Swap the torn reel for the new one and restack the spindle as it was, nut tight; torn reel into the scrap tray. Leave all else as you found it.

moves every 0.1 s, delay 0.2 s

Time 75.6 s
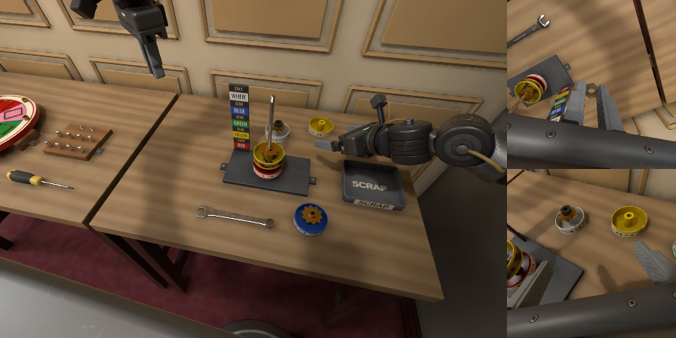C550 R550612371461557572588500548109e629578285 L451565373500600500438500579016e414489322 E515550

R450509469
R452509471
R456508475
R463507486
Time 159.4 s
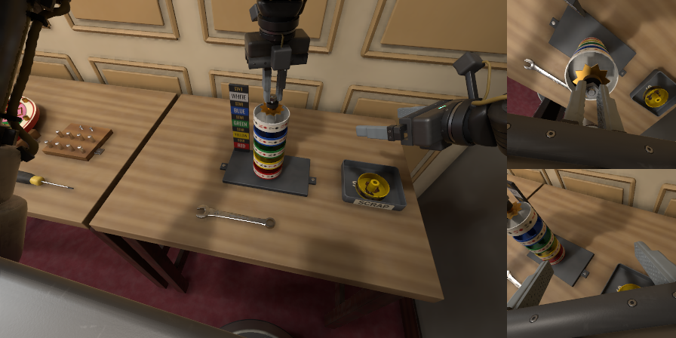C550 R568578350461557572588500548109e647552270 L513575365500600500600500497016e462492326 E515550

L500500500500561500500e500501501
L500500500500560500500e500500500
L500500500500560500500e500499499
L500500500500560500500e500500500
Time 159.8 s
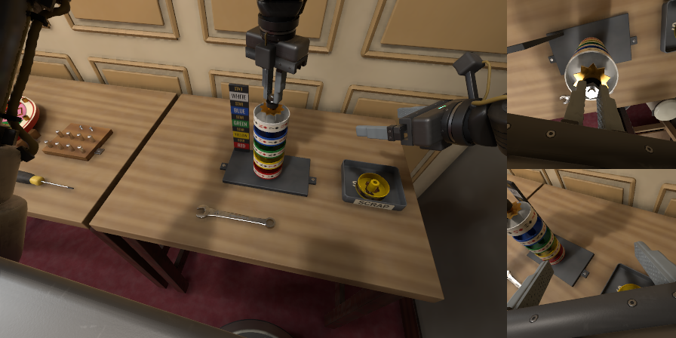C550 R568578350461557572588500548109e647552269 L513575365500600500564500423016e462492326 E515550

L500500500500561500500e500501501
L500500500500561500500e500500500
L500500500500561500500e500500499
L500500500500560500500e500500500
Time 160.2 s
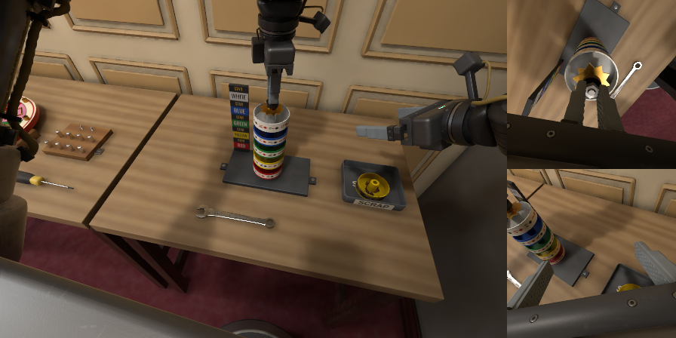C550 R568578350461557572588500548109e647552269 L513575365500600500476500403016e462492326 E515550

L500500500500561500500
L500500500500554500500
L500500500500543500500
L500500500500528500500
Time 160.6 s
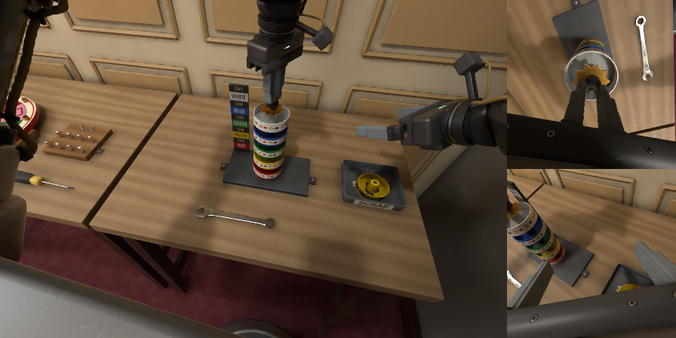C550 R568578350461557572588500548109e647552269 L513575365500600500419500442016e462490324 E515550

L500500500500514500500
hold
hold
L500500500500499500510
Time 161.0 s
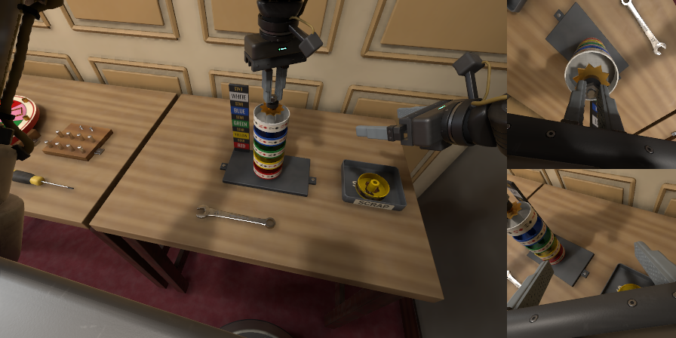C550 R568578350461557572588500548109e647552270 L513575365500600500407500464016e463489323 E515550

L500500500500500500509
hold
hold
L500500500500496500500
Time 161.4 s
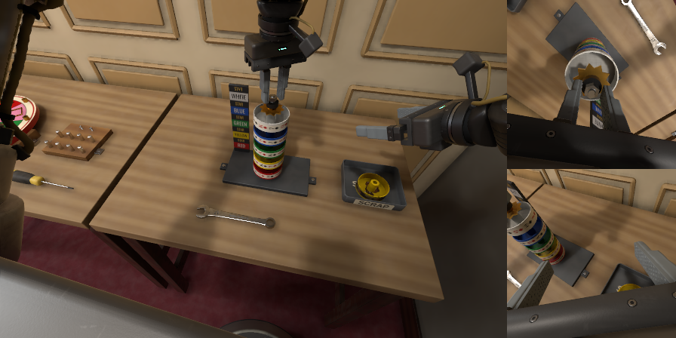C550 R568578350461557572588500548109e647552269 L513575365500600500407500464025e463489323 E515550

L500500500500476500500
L499500500500455500500
L499500500500442500500
L499500500500440500500
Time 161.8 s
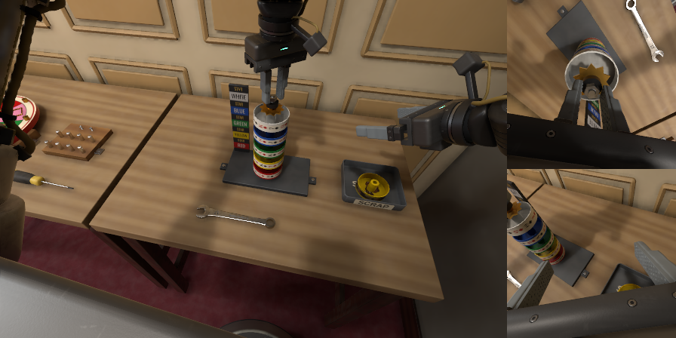C550 R568578350461557572588500548109e647552270 L513575365500600500428500430025e462490325 E515550

L500500499500440500500
L500500500500440500500
L500500500500440500500
L500500500500439500500e500506505
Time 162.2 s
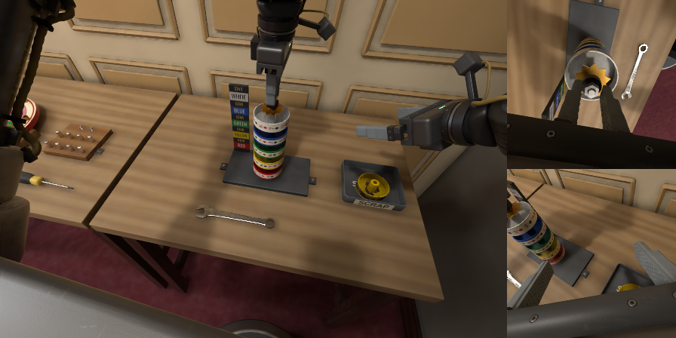C550 R568578350461557572588500548109e647552270 L513575365500600500504500400025e460495329 E515550

L500500500500440500500e501501501
L500499500500440501500e501499498
L500499499500440501500e501500499
L500500500500439500500e500500500
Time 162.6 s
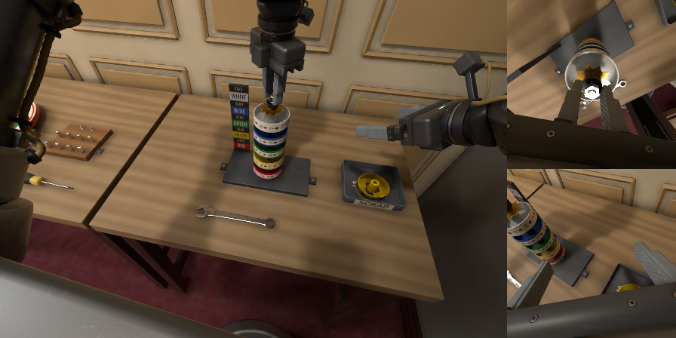C550 R568578350461557572588500548109e647552269 L513575365500600500569500428025e460497330 E515550

L500500500500440500500e499500500
L499500500500440500500e499500500
L500500499500440500500e500500500
L500500499500439500500e500500500
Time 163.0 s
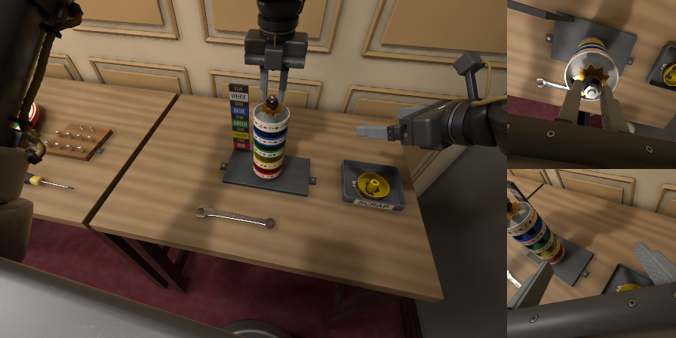C550 R568578349461557572588500548109e647552269 L513575365500600499600500503025e460497330 E515550

L500500500500439500500e500500500
L500500500500439500500e500500500
L500500500500439500500e500500501
L500499500500440500500e500500501
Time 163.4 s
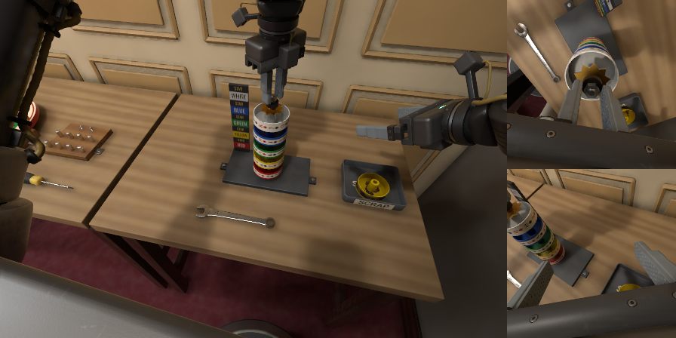C550 R568578350461557572588500548109e647552270 L513575365500600500555500583025e460496330 E515550

L499500500500440500500e500500500
L499500500500440500500e500500500
L500500500500439500500e501500500
L500499500500441500500e501500501
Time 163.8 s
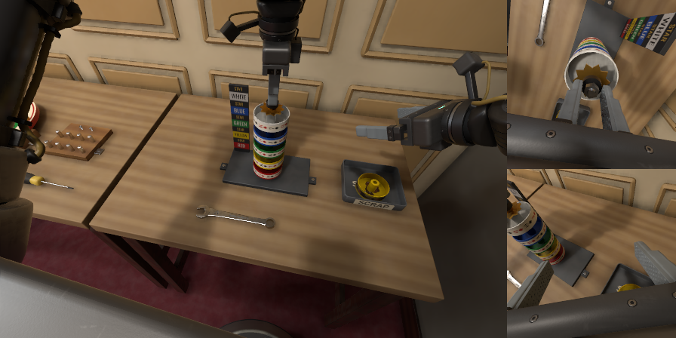C550 R568578350461557572588500548109e647552270 L513575365500600500476500597025e460497330 E515550

L500500500500451500500e501500500
L500500500500464500475
L500500499500480500500
hold
